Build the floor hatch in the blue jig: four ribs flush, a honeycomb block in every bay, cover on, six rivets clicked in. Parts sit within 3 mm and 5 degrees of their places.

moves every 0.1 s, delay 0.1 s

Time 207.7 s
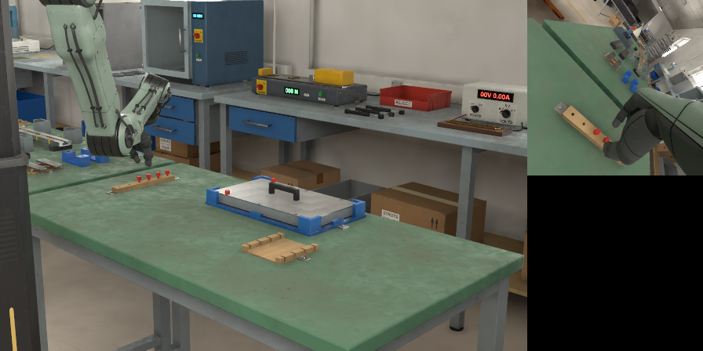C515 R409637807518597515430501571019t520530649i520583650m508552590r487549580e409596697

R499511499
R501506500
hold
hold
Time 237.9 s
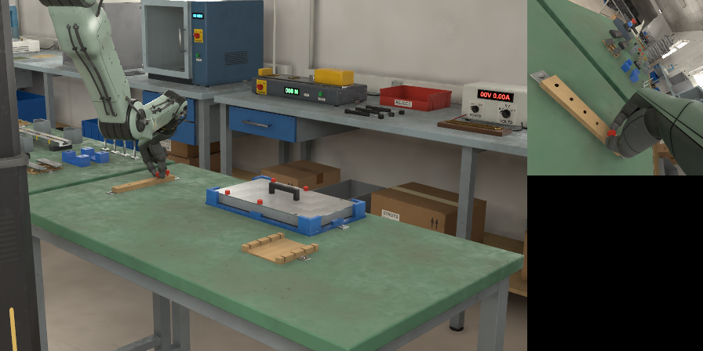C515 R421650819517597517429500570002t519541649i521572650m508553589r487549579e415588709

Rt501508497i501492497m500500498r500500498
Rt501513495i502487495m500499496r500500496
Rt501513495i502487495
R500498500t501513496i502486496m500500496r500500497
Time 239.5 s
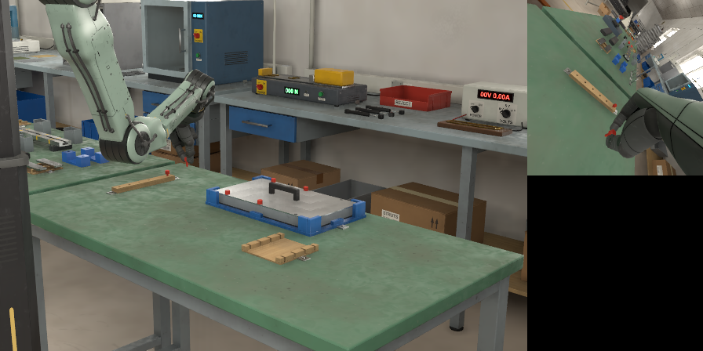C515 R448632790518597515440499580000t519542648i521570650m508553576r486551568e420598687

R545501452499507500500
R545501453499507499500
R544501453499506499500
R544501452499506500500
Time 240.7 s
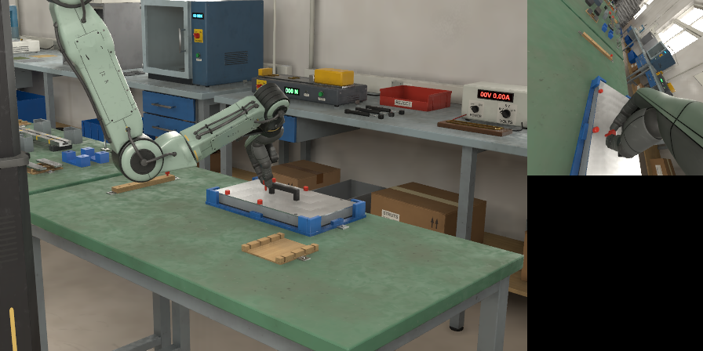C515 R506632727522597509466499594000t519542648i521570650m508554576r486552567e432601664

R538508460499506499500
R524513474499504500500
R510517488499502500500
R503514497
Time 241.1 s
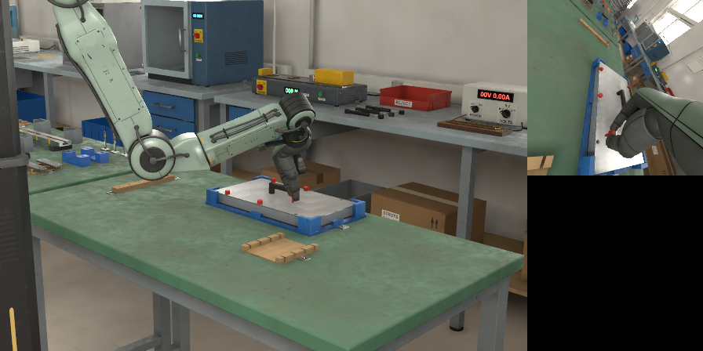C515 R521635710522597507474499596000t519542648i521570650m508554576r486552567e439599660

R500509500
R500505501
R500503500
R500501500
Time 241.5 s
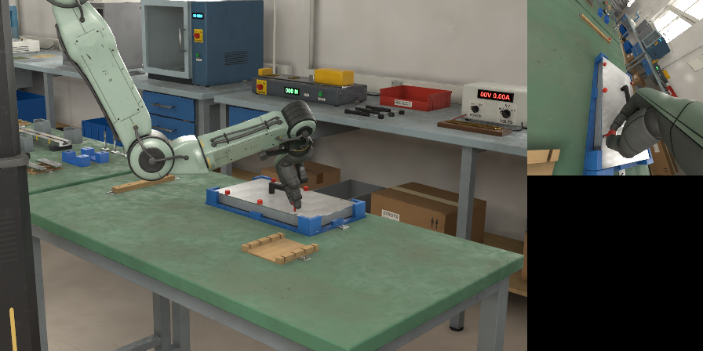C515 R521640709522597506474500597000t519542648i521570650m508554576r486552567e439599660

hold
hold
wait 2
R501500500502500500500
R502501502505500499500
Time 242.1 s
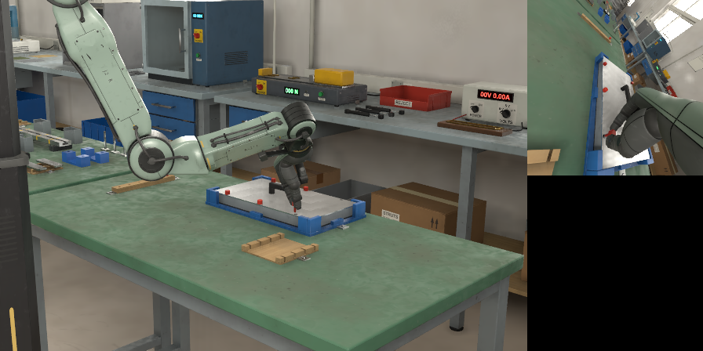C515 R521640709523597506474500597000t519542648i521570650m508554576r486552567e439599660

R502502501507500498500
R501502499507500499500
R500502497506500499500
R499503498504500499500
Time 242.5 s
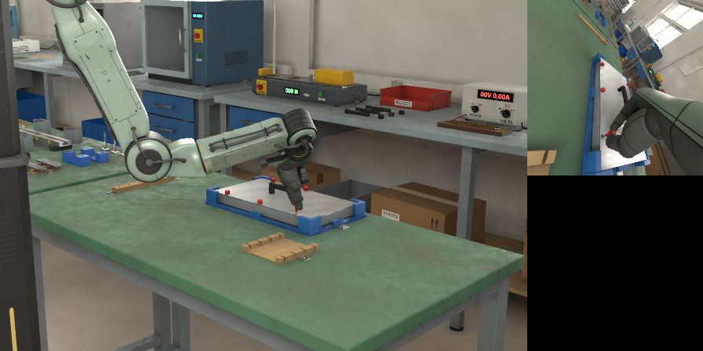C515 R522640710524596515474492596000t519542648i521570650m508554576r486552567e438599658

R499504499502500499500
R500504500501500500500
R500504500
R500504500
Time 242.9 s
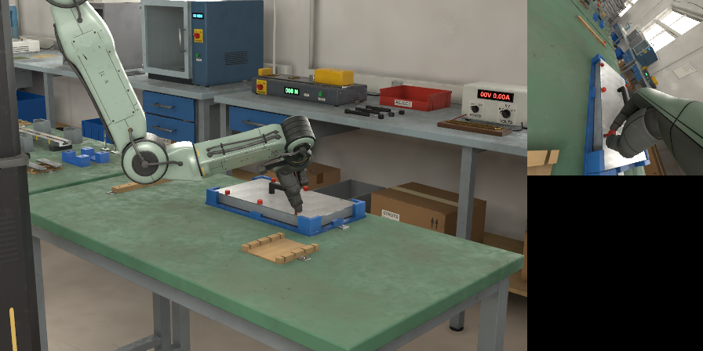C515 R522642710525595519474488596000t519542648i521570650m508554576r486552567e436600657

R500505500
R500500500
hold
hold
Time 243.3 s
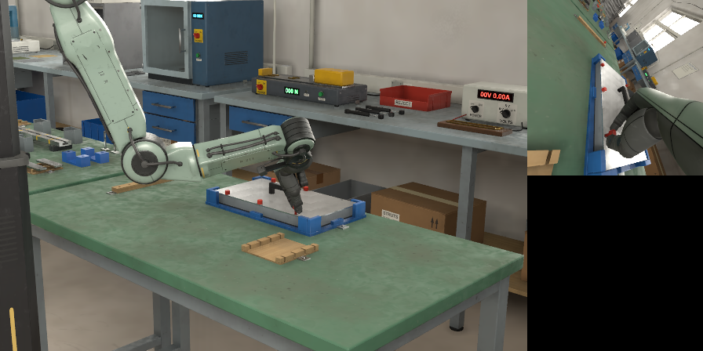C515 R522642709525595519474488596000t519542648i521570650m508554576r486552567e436600657

hold
hold
hold
R501499501
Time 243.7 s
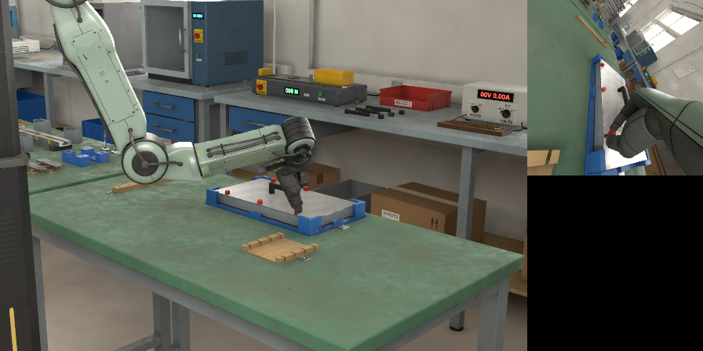C515 R522642709525595519474488596000t519542648i521570650m508554576r486552567e436600657

R501498500
R499499500
R498500501501500499500
hold
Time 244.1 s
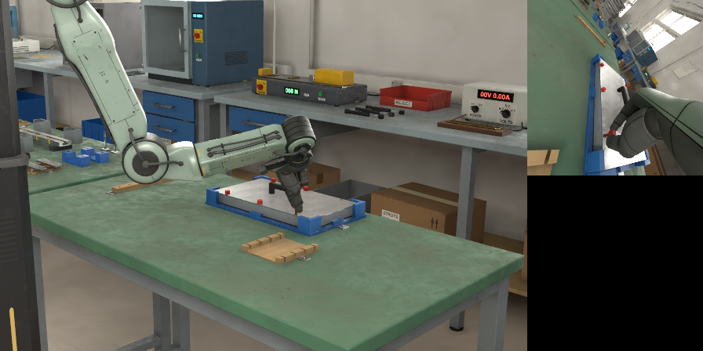C515 R522642709525595519474488596000t519542648i521570650m508554576r486552567e436600657

hold
R500500500
hold
hold
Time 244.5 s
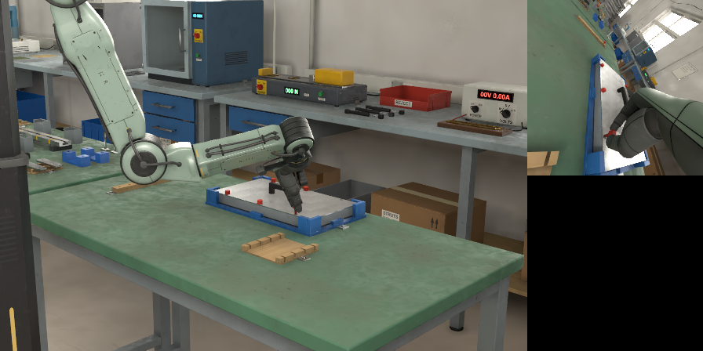C515 R522642710526595519474487596000t519542648i521570650m508554576r486552567e436600657

R500501500
R500502500
R500503500t503513496
R500503500
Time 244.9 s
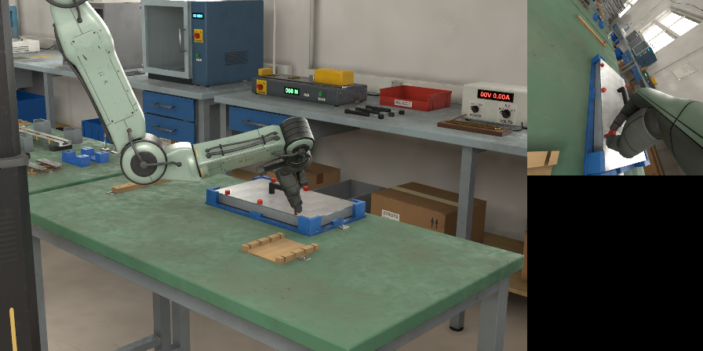C515 R522642710526595520474487596000t519542648i521570650m508554576r486552567e436600657

R500504500
R500505501
R500500500
hold
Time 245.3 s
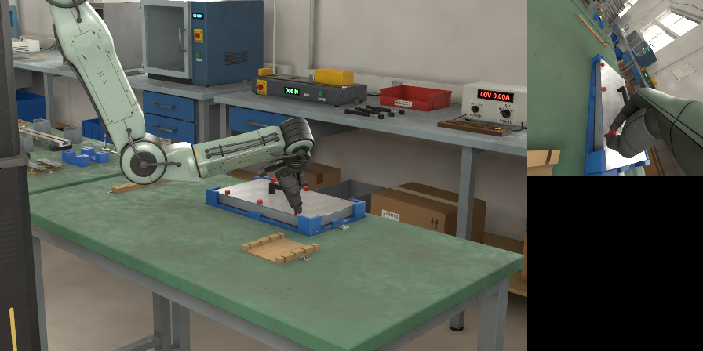C515 R522642710526595520474487596000t519543648i521570650m508554576r486552567e436600657

hold
hold
hold
R500501501
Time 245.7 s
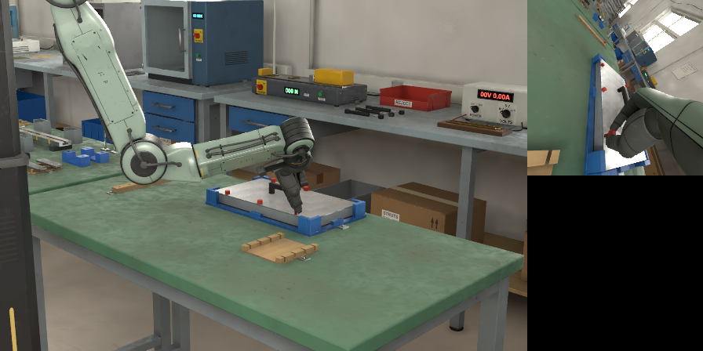C515 R522642709526595520474487596000t520542648i521570650m508554576r486552567e436600657

hold
R500499501
hold
R501499500
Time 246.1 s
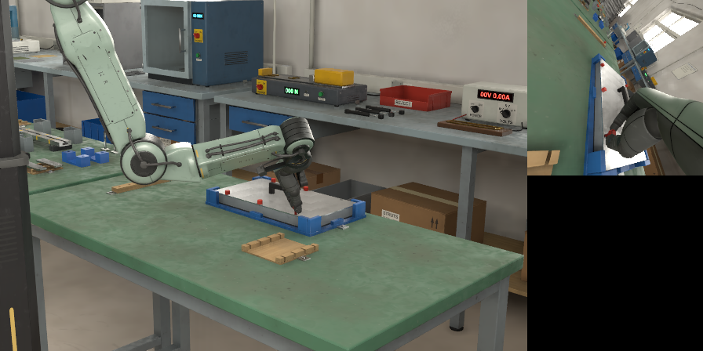C515 R522642710526595519474487596000t520542648i522570650m508554576r486552567e436600657

R502499500499500501500
hold
hold
hold
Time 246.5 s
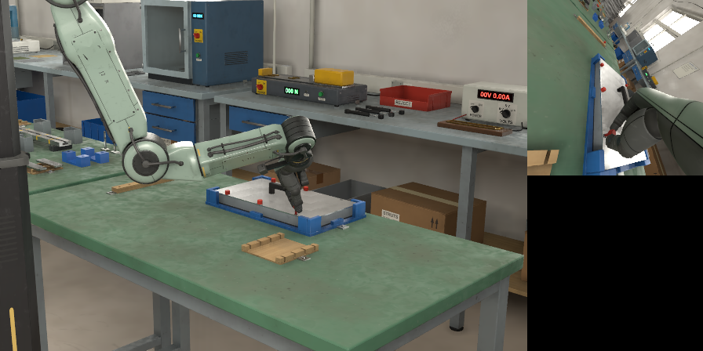C515 R522642710525595519474488596000t520542648i521570650m508554576r486552567e437600657

R500500500
R500502500
R500503500
R500503500
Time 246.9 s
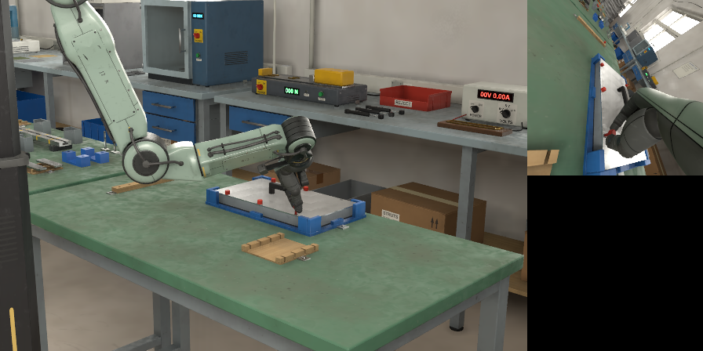C515 R522642710525595519474488596000t520542648i521570650m508554576r486552567e437600657

R500504500
R500505500
R500500500
hold
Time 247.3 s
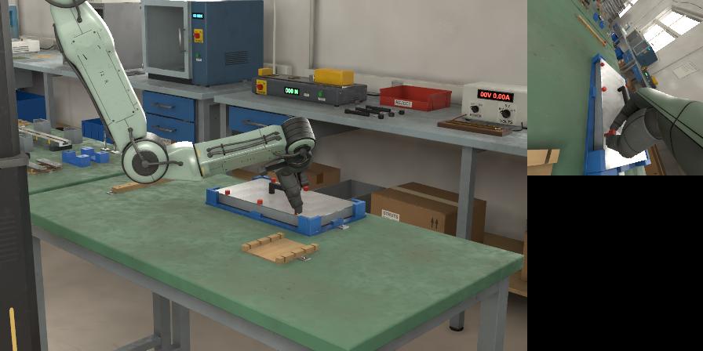C515 R522642709525595519474488596000t520543648i521570650m508554576r486552567e437600657

hold
hold
hold
hold
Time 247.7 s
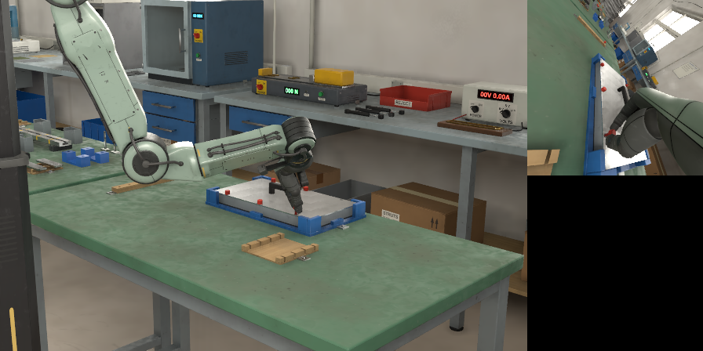C515 R522642709525595519474488596000t520542648i521570650m508554576r486552567e437600657

R500500501
R500499501
R500499501
R500499502
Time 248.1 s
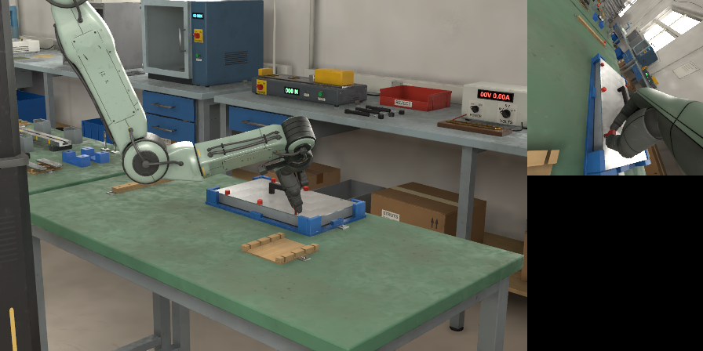C515 R522642710525595518474488596000t520542648i521570650m508554576r486552567e437600657

R500499502501501499500
R500500501t500513496
R500500500500500500500
hold
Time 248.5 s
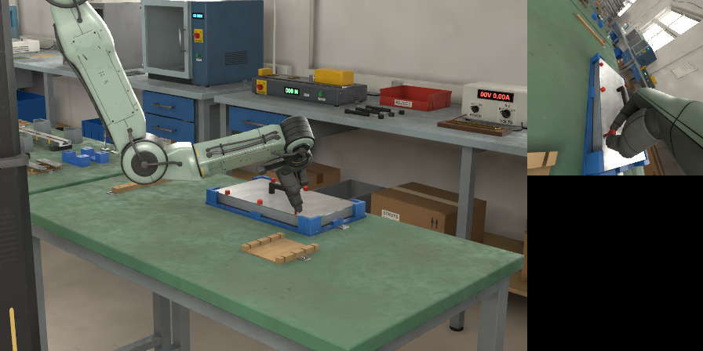C515 R522642710526595519475488596000t519542648i521570650m508554576r486552567e436600657

hold
hold
R500501500
R500503500
